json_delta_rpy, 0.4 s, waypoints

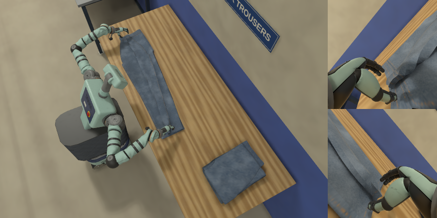R 502 -433 44, 28 3 -96, 95 11 29, 55, tips 13 6 104, 18 73 106, 4 73 105. L 556 559 44, 38 0 -93, -93 -1 -38, 56, tips 13 -5 105, 18 -74 106, 4 -73 105. Base. Camera 233 -1025 1710, 17 41 -90, 90 -43 -3

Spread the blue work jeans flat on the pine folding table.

{"right": {"position": {"x": 0.2, "y": 7.6, "z": 59.1}, "rotation": {"roll": -1.0, "pitch": 7.8, "yaw": -0.1}, "thumb": {"thumb_x": 0.1, "thumb_y": 0.2, "thumb_z": 0.0}, "index": {"index_x": 0.0, "index_y": -0.2, "index_z": 0.0}}, "left": {"position": {"x": -11.8, "y": -7.3, "z": 57.8}, "rotation": {"roll": 0.1, "pitch": 10.5, "yaw": 0.3}, "thumb": {"thumb_x": -0.2, "thumb_y": 0.6, "thumb_z": 0.0}, "index": {"index_x": -0.1, "index_y": 0.3, "index_z": -0.1}, "middle": {"middle_x": 0.1, "middle_y": 0.0, "middle_z": 0.0}}, "base": {"forward": -0.1, "left": 0.0, "turn_left": 0.0}}
